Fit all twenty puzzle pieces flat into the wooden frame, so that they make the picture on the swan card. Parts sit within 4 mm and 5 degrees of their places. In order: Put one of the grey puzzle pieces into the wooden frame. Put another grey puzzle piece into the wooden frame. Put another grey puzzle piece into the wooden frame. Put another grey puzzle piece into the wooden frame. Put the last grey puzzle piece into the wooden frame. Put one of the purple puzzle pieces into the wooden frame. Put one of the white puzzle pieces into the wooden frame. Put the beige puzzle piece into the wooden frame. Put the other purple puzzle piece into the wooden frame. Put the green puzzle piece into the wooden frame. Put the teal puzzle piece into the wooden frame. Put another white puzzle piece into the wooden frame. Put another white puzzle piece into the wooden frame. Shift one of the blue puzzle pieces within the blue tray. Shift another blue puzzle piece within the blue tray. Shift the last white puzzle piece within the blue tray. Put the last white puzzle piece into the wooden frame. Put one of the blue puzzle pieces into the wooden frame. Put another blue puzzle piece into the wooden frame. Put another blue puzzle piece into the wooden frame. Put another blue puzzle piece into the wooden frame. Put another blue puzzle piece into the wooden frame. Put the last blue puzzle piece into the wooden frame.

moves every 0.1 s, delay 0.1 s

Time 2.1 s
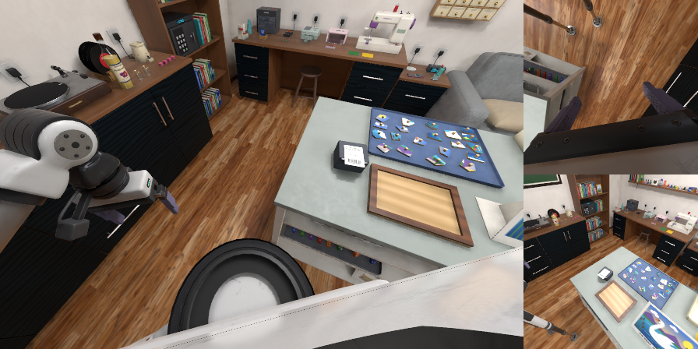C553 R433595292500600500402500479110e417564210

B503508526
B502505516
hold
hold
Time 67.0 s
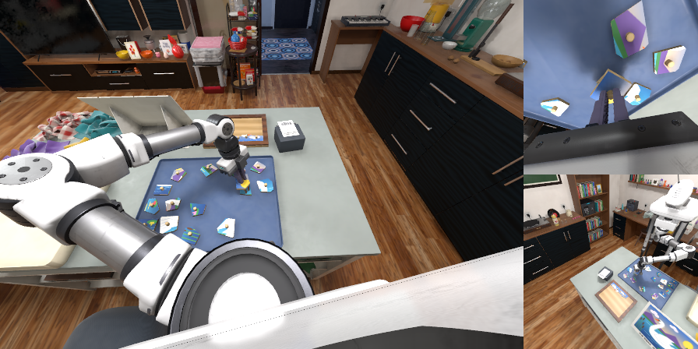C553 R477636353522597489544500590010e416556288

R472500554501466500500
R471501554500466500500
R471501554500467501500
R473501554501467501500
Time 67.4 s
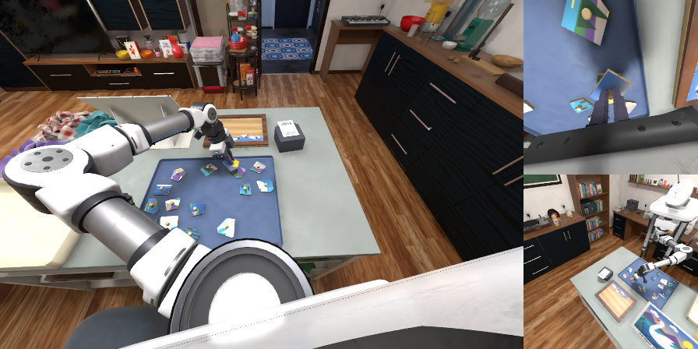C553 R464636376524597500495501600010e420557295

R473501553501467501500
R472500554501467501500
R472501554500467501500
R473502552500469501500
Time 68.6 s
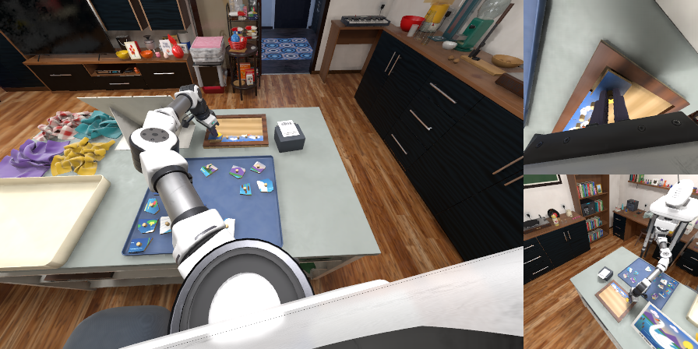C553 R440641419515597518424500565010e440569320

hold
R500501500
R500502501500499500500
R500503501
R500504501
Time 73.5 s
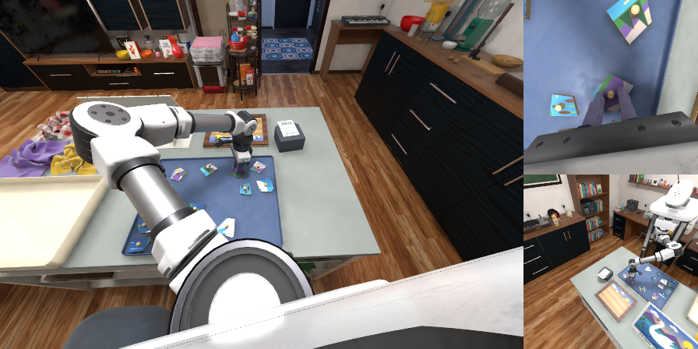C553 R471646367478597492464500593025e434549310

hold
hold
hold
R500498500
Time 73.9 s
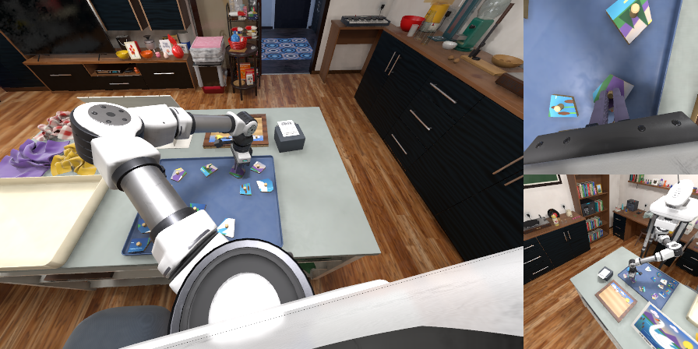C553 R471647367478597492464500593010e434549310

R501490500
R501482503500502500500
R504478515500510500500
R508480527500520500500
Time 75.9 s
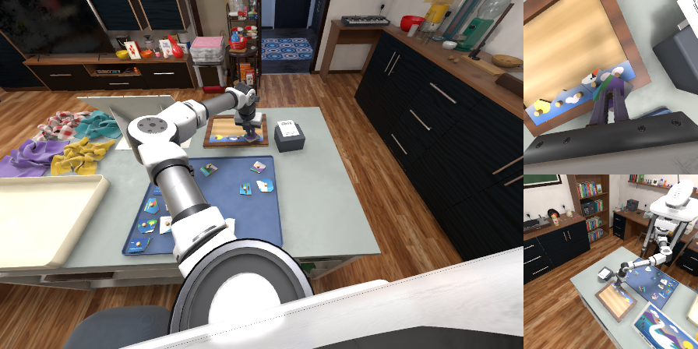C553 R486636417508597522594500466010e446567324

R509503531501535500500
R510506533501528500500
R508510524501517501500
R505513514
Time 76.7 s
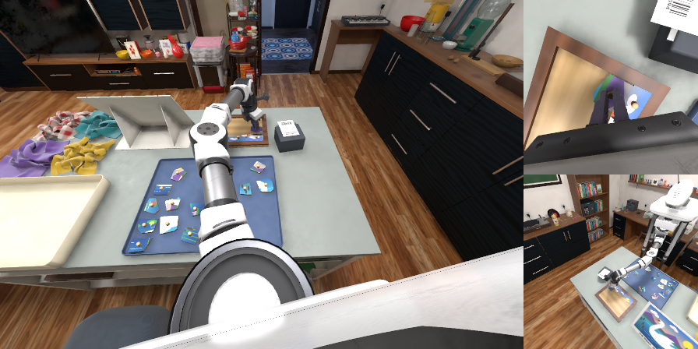C553 R491641432518597516566500425010e467576335

hold
R500501501500499500500
R501502501500498500500
R501503501500498500500
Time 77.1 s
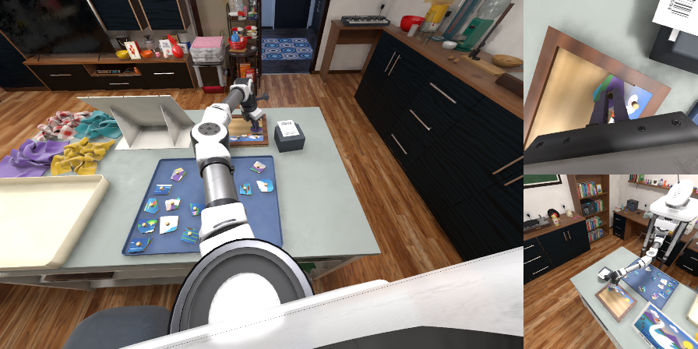C553 R491642433518597516568500426010e467577335

R500503501
R500503500
R500503500
R500503498
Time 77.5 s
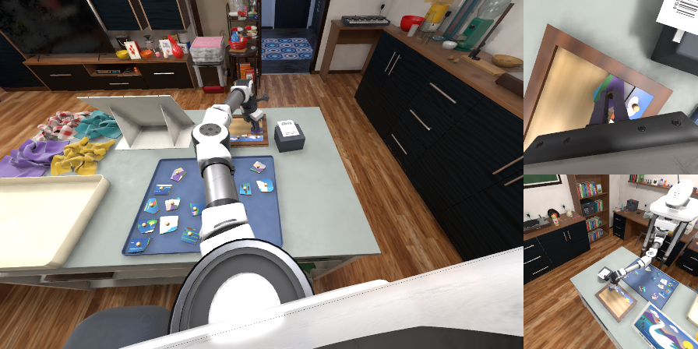C553 R491643433518597516568500427010e467577335

R501503496
R501503497
R500503499
hold
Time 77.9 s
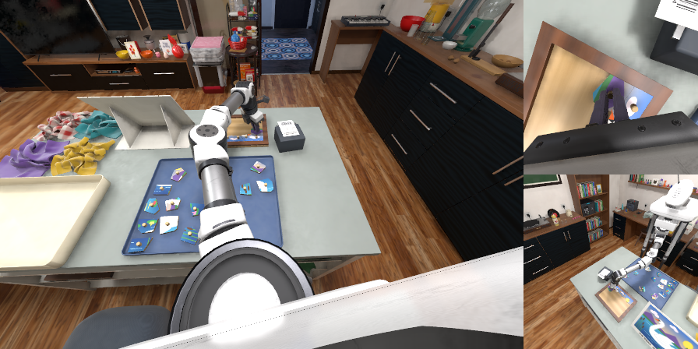C553 R491644432517597516568500427010e465578334

hold
R500501500500500500514
R500501500500500500509
hold
hold
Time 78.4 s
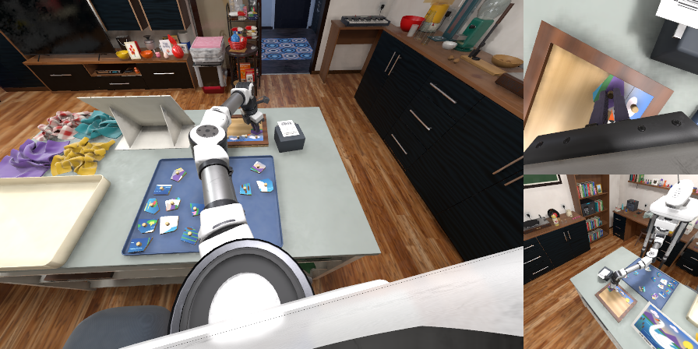C553 R491645432517597516568500427024e465578334

R500499500
R500492499
R498484496
R489481485
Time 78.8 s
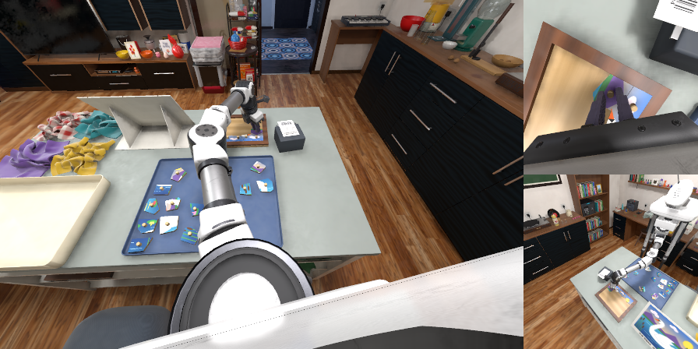C553 R491641431517597516568500427019e464576333

R478482472
R469489460
R464495453500500500504
R463499451
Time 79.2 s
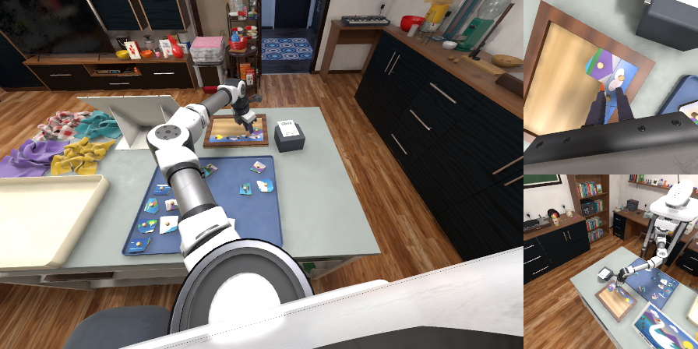C553 R479636415517597517568501427019e441570321

R463500451
R463500450
R462500450
R462500451
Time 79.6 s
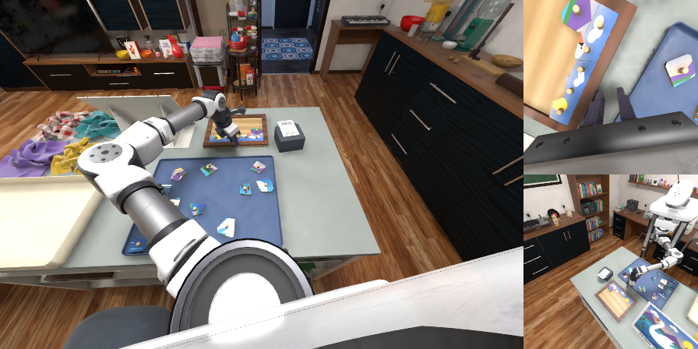C553 R463636394517597517568501427023e422567300

R463500451
R463500451
R462500450
R462500450
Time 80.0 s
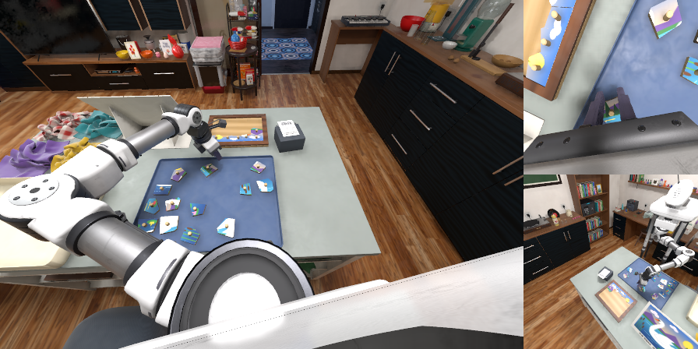C553 R449636375517597517568501427023e413565284

R463500451
R463500451
R463501451499500500504
R463501451
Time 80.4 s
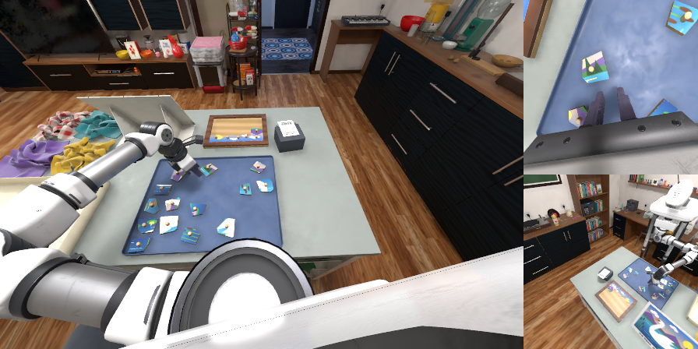C553 R433636353517597517568501427023e407564259

R464501453
R468501458
R474503465500500499504
R481505475
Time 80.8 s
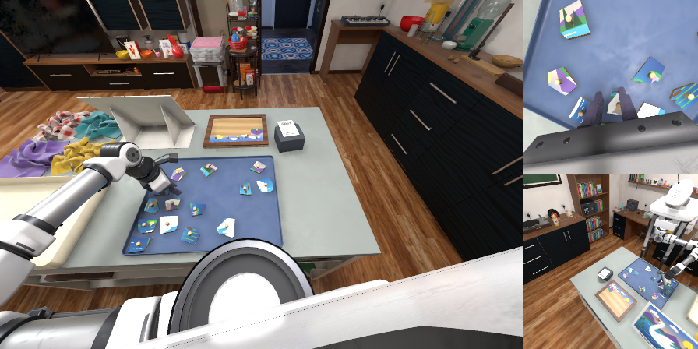C553 R418637332518597517568500427027e407564234

R488506484499500500500
R494505492
hold
R500500500500500500503
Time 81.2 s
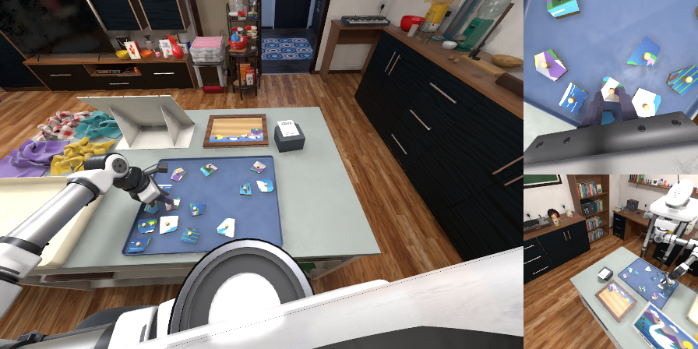C553 R414639327518597516568500427027e408565230

hold
R500500500500500500494
R500505500
R499510500
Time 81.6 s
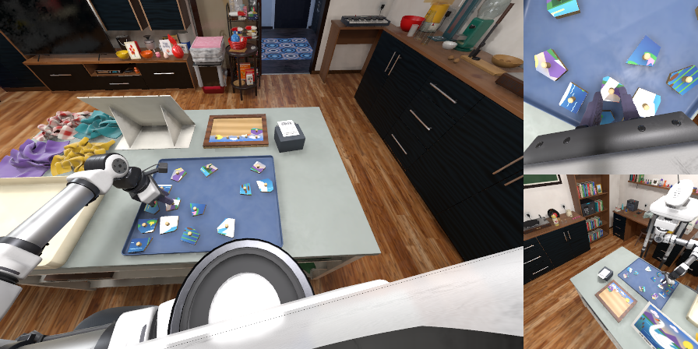C553 R414639327518597516568500427030e408566230

R499514500500500500504
R500516500
R500513500
R500509500500500500476
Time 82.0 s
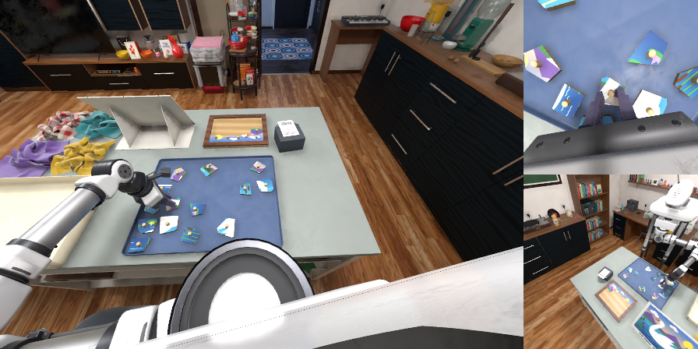C553 R414645327518597516568500427024e408569230

R500505500
hold
hold
R500501500
R500493501
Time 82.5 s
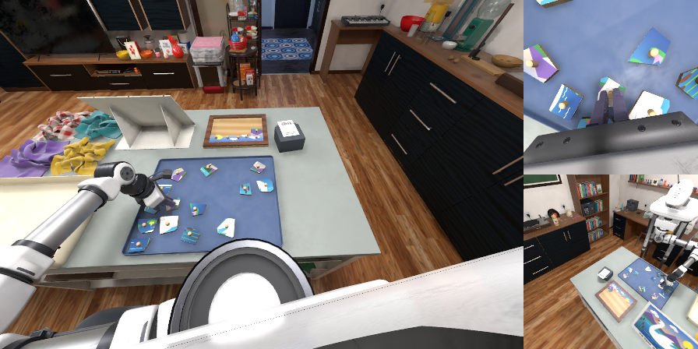C553 R414646327518597516568500427010e408569231

R501483503
R510477516500497501500
R520477531500492500500
R528485545500486500500
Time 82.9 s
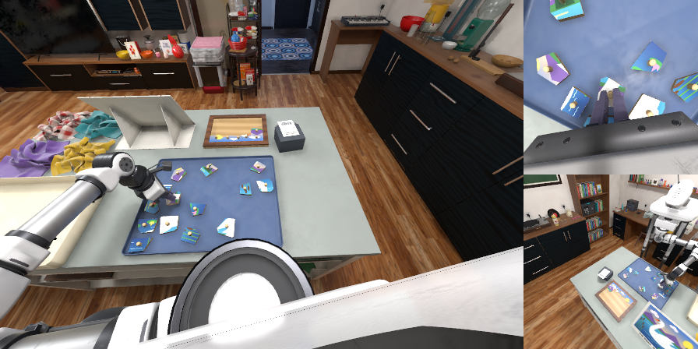C553 R418638335517597517572500431010e407564236

R532494553500481500500
R534499556500478500500
R534499556501478500500
R534500555501478500500
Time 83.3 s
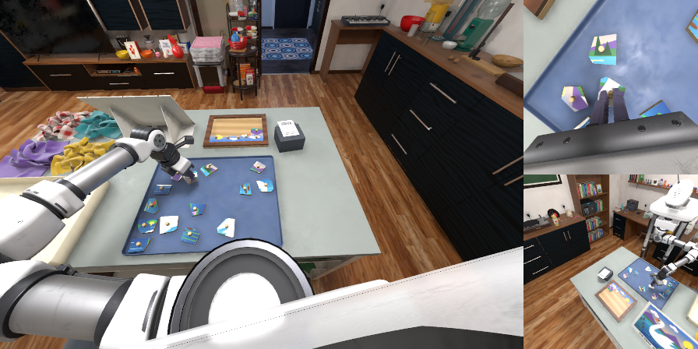C553 R433636358511597521590500456010e407561260

R534500555500477500500
R534500556501477500500
R534500556501478500500
R533500556500478501500
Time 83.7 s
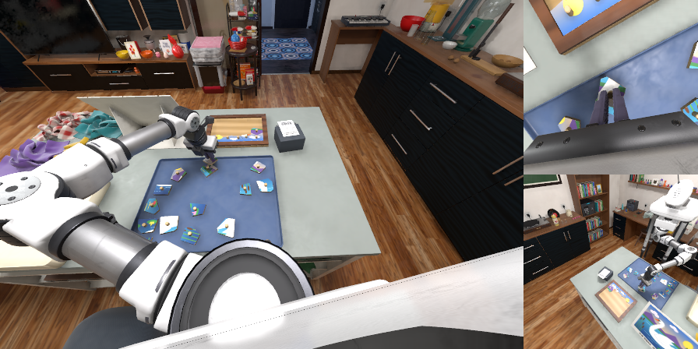C553 R446636380504597523599499485010e412559280

R534500556500478501500
R534500556501478500500
R533501556501477500500
R533501556501477501500
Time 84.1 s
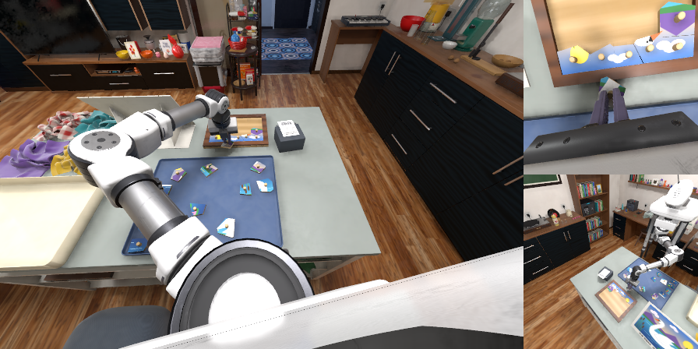C553 R462636407496597523598499522010e433561312

R533501555500479501500
R529503549500483501500
R524506542501488501500
R516510528501494500500
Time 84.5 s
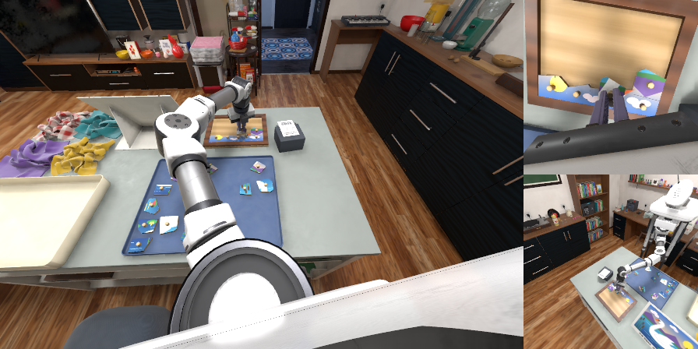C553 R475637429489597521589500546010e458568331

R508513515501498500500
R501510506
hold
hold
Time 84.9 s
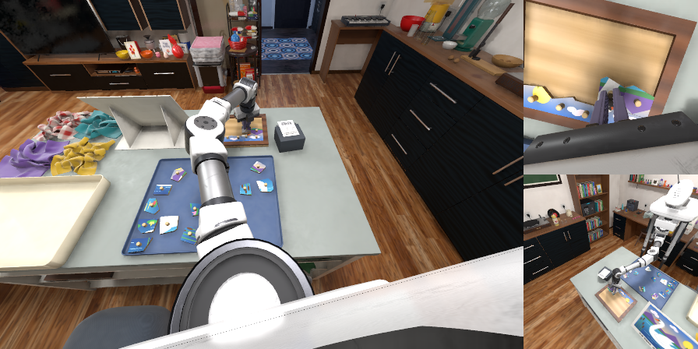C553 R477641433489597521588500548010e464571334

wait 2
R499501500
hold
R499502500
R499503500
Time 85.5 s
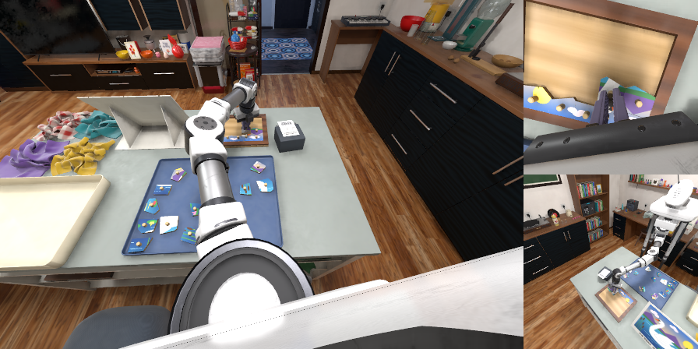C553 R477641433489597521588500548010e464571334

R500503500
R500503500
R501503499
R501504499
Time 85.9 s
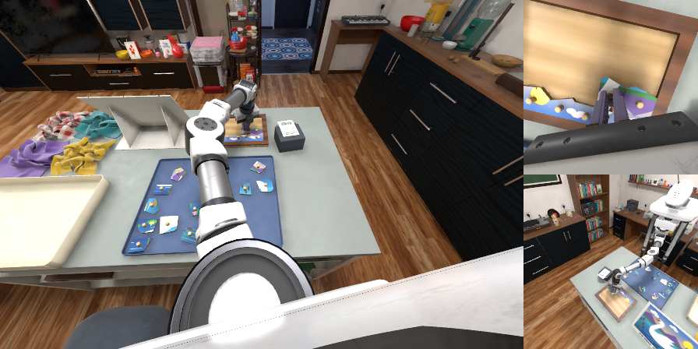C553 R477643433489597521588500548010e464572334

R501504499
R501503499
hold
hold
